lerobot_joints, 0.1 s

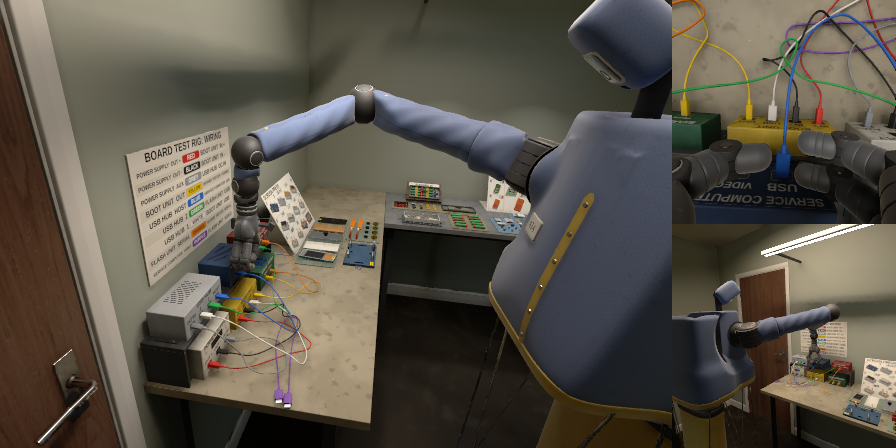R joints 106 41 -119 92 -71 11 55, 833 -328 184, 1 0 -100, 9 100 0, 20, tips 0 -22 159, 15 20 160, -15 20 160. Torso joints 796. Base. Camera 531 623 739, 4 -92 -38, -100 -6 5
{"j1.pos": 106.3, "j2.pos": 41.1, "j3.pos": -118.7, "j4.pos": 92.2, "j5.pos": -71.4, "j6.pos": 11.0, "j7.pos": 55.0, "grip.pos": 13, "thumb_x.pos": 0.0, "thumb_y.pos": -22.0, "thumb_z.pos": 158.7, "index_x.pos": 15.2, "index_y.pos": 20.5, "index_z.pos": 160.0, "middle_x.pos": -15.2, "middle_y.pos": 20.3, "middle_z.pos": 160.2, "t1.pos": 795.6, "forward.pos": 0.0, "left.pos": 0.0, "turn_left.pos": 0.0}

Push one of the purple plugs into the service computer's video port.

{"j1.pos": 106.5, "j2.pos": 42.5, "j3.pos": -118.3, "j4.pos": 95.4, "j5.pos": -71.7, "j6.pos": 9.9, "j7.pos": 56.7, "grip.pos": 15, "thumb_x.pos": 0.0, "thumb_y.pos": -24.0, "thumb_z.pos": 158.7, "index_x.pos": 15.2, "index_y.pos": 22.5, "index_z.pos": 160.0, "middle_x.pos": -15.2, "middle_y.pos": 22.3, "middle_z.pos": 160.2, "t1.pos": 795.6, "forward.pos": 0.0, "left.pos": 0.2, "turn_left.pos": 0.0}
